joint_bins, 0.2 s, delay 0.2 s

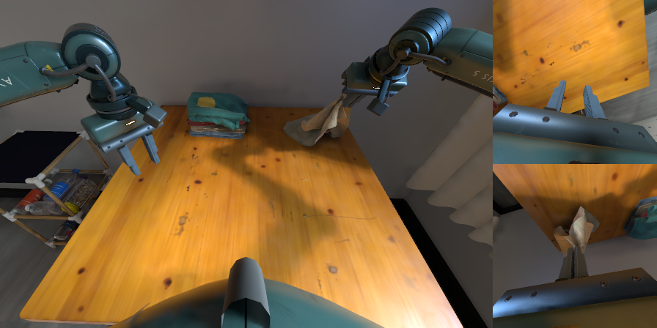R joints 96 52 -85 96 -109 73 -132, 601 -265 961, 58 3 -82, 3 100 5, 2. L joints 98 52 -86 112 -82 98 -69, 419 211 919, 0 0 -100, -77 64 0, 34. Torso joints 280. Base. Head 0 44. Camera 112 0 1212, 72 0 -69, 0 -100 0

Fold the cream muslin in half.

136 132 137 142 130 132 138 7 128 128 128 128 128 128 128 78 128 128 128 128 128 128
